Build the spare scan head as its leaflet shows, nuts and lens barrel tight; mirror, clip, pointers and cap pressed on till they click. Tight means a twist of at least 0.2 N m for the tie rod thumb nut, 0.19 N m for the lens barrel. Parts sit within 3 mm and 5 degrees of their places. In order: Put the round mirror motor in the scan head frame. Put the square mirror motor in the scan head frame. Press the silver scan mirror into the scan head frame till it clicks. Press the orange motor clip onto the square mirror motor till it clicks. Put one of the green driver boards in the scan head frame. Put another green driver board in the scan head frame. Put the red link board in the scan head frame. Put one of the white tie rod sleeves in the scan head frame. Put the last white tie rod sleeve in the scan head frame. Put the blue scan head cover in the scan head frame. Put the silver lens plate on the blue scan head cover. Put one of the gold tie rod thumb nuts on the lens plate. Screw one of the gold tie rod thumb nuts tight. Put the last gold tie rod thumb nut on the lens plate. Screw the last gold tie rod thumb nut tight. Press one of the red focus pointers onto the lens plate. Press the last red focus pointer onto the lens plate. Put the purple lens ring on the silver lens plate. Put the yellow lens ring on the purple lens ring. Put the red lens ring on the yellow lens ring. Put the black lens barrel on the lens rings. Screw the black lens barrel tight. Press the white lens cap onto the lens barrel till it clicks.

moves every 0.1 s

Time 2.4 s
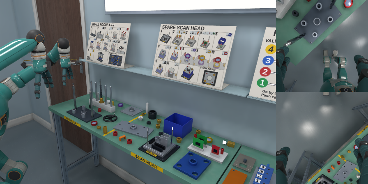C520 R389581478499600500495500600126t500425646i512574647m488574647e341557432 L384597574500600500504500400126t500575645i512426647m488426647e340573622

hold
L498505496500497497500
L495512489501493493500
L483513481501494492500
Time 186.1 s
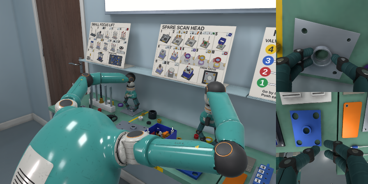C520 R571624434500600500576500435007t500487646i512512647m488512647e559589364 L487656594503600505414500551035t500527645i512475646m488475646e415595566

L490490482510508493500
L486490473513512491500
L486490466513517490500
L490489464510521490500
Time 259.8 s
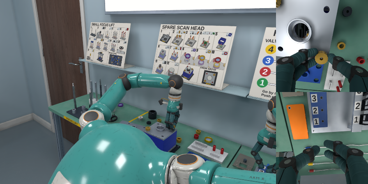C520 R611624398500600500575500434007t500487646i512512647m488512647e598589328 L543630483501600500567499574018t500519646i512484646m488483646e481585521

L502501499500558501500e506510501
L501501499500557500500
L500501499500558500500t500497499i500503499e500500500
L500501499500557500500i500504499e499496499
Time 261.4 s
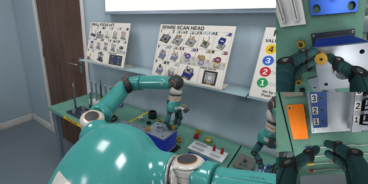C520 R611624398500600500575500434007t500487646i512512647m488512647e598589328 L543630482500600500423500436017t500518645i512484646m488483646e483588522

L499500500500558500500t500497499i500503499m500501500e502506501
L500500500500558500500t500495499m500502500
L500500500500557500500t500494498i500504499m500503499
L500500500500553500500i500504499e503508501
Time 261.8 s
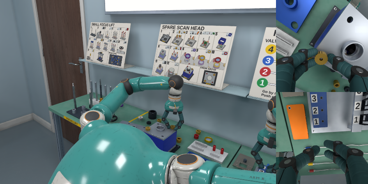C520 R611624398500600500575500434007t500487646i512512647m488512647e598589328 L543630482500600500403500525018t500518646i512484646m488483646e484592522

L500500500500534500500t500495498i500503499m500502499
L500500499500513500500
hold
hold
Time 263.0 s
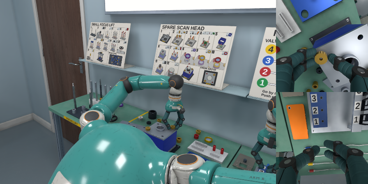C520 R611624398500600500575500434007t500487646i512512647m488512647e598589328 L543630482500600500409500458023t500520646i512481646m488481646e483588522

L500500499500441500500i500499500
L500500500501441500500
L501500500500441500500
L501500500500441500500e497488496
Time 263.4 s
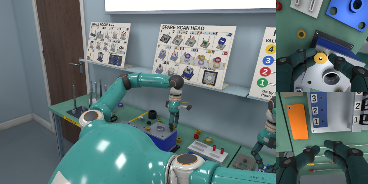C520 R611624398500600500575500434007t500487646i512512647m488512647e598589328 L543630482500600500473500404024t500521646i512480646m488480646e481583521

L501500500500441500500
L501500500501441500500
L501500501501441500500e496487496
L501500501500441500500
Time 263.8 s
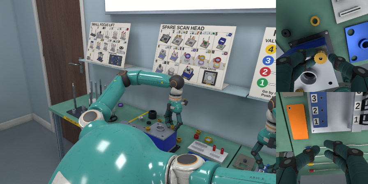C520 R611624398500600500575500434007t500487646i512512647m488512647e598589328 L544630482500600500557500418024t500521646i512480646m488480646e480578519

L500499501500442500500m500499500
L500500501501442500500e497487494
L501500501501441500500
L500500501500441500500
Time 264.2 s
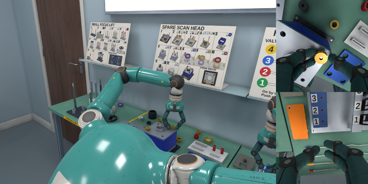C520 R611624398500600500575500434007t500487646i512512647m488512647e598589328 L544630482500600500599500490025t500521646i512480646m488479646e478573517

L500500502500441499500e495487494
L499500501501442500500
L499499501501442500500
L500500500500441500500e498495498
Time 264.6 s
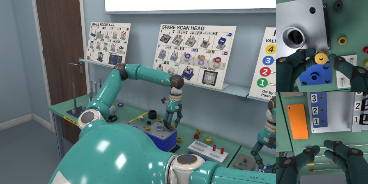C520 R611624398500600500575500434007t500487646i512512647m488512647e598589328 L544630482500600500572500569025t500521646i512480646m488479646e477567514

L499500501500441500500
L499500501500441500500e499500500
L499500500500441500500
L499500500500442500500
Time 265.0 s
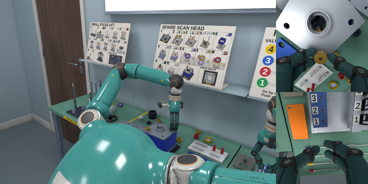C520 R611624398500600500575500434007t500487646i512512647m488512647e598590328 L543630483500600500504500600025t500521646i512480646m488479646e476566514

L499499499501442500500
L499500499501446500500
L500500500500465500500
hold
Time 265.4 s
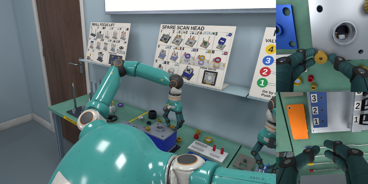C520 R611624398500600500575500434007t500487646i512512647m488512647e598589328 L543630482500600500429500570025t500521646i512480646m488479646e475562511

L500500500500498500500
hold
L500500500
Lt500496499i500503500m500503500
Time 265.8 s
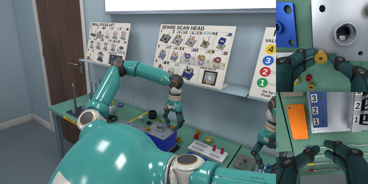C520 R611624398500600500575500434007t500487646i512512647m488512647e598589328 L543630482500600500428500569025t500521646i512480646m488479646e475562510

L500500500500502500500i500502500m500502500
L500499500500508499500t500490496i500506498m500506498
L500499499500525500500t500488495i500509497m500508497e501512509
L500499499500542500500t500491497i500507498m500506498
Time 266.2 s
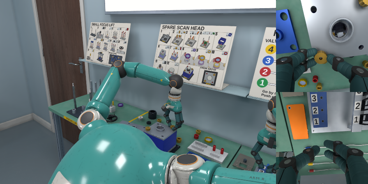C520 R611624398500600500575500434007t500487646i512512647m488512647e598589328 L543630482500600500447500585017t500517644i512483645m488483645e475564512

L501499499499552500500t500491497i500507498m500506498
L501499499500556500500t500490496m500507498
L501499499500557500500t500488496
L501499498500557500500i500507498m500507498
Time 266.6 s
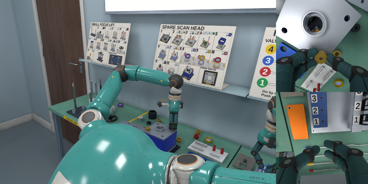C520 R611624398500600500575500434007t500487646i512512647m488512647e598589328 L543629483501600500526500596016t500517645i512484646m488483645e477571516

L501499498500557500500
L501499497500558500500t500489496i500506498e504510504
L501499497500558500500t500490496i500505498m500505498
L500499497500557500500t500491497i500504499m500505499
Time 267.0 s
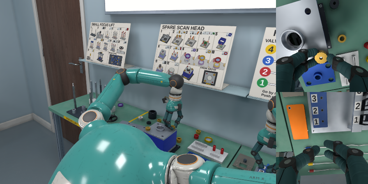C520 R611624398500600500575500434007t500487646i512512647m488512647e598589328 L544629482501600500590499544016t500517645i512484646m488484645e479576518

L500499497500557500500m500504499e503506502
L500499497500558500500t500492497
L499499497500558500500m500503499e503507502
L499500498500558500500t500494497i500504498
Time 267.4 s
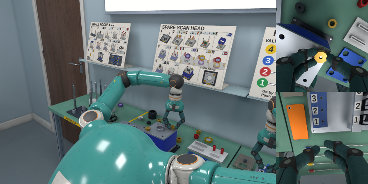C520 R611624398500600500575500434007t500487646i512512647m488512647e598589328 L544629482501600500592499462017t500517645i512483646m488483646e480580520

L499500498500557500500t500494498
L499500498500557501500t500495498m500502499e505510502
L499500498500557501500t500494498i500505498m500503499
L499499498500557500500t500493498i500506499m500504499
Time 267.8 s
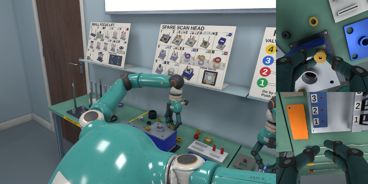C520 R611624398500600500575500434007t500487646i512512647m488512647e598589328 L543629481500600500533500405017t500516645i512481646m488482646e482584521

L499500499499557500500i500507498m500505498e502510503
L499500499500557500500i500508498m500506498
L499500499500558500500t500495498e503507501
L499500500500558500500t500496498i500507498m500505499e500503501
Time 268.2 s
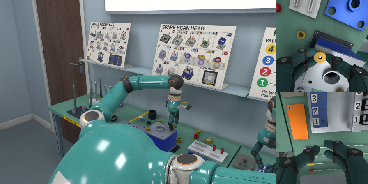C520 R611624398500600500576500434007t500487646i512512647m488512647e598589328 L543629482500600500451500413017t500516645i512482646m488482646e483588522

L500500500500557500500i500506498e497496500
L500500499500557500500m500504499e498497500
L500500499499557500500i500505499
L500500499499558500500e499499500
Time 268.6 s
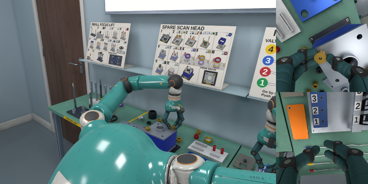C520 R611624398500600500575500434007t500487646i512512647m488512647e598589328 L543630482500600500402500479017t500516645i512483646m488482646e483589522

L501500499500558500500
L501499499500553500500e503504500
L501500499499533500500
L500500499500513500500
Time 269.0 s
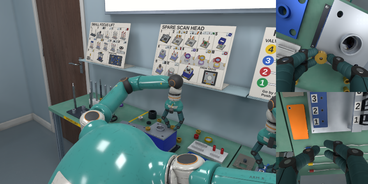C520 R611624398500600500575500434007t500487646i512512647m488512647e598589328 L543629482501600500408501539017t500517645i512484646m488483646e483590522

hold
L500500498500500500500
Lt500495499i500502499m500503499
L500500498500497500500t500498500i500501500m500501500
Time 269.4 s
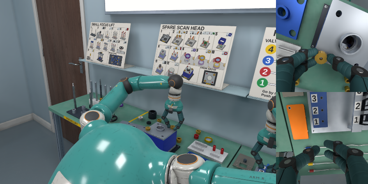C520 R611624398500600500575500434007t500487646i512512647m488512647e598589328 L543629482501600500408501540017t500518645i512484646m488483646e483590522

L500500498500492500500t500501500i500499500m500499500
L500500498500475500500t500502500i500498500m500498500
L500500499500457500500m500498500e497490498
L500500499500447500500i500498500
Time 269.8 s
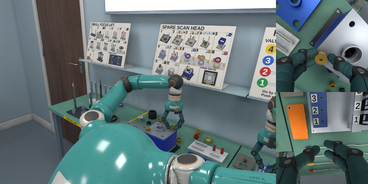C520 R611624398500600500575500434007t500487646i512512647m488512647e598589328 L543629482501600500400501506021t500520645i512482646m488480646e482588522

L500500499500444500500
L500500500500443500500e496488497
L500500500500443500500
L500499499500442500500
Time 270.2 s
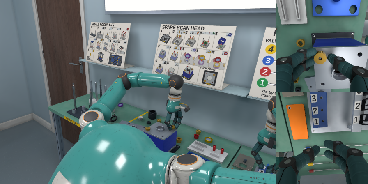C520 R611624398500600500575500434007t500487646i512512647m488512647e598590328 L543629481500600500436500423023t500520645i512481646m488479647e481583521

L501500500500442500500e496488497
L501500500500443500500m500502499
L500500500500443500500
L501500500500442500500e496487495
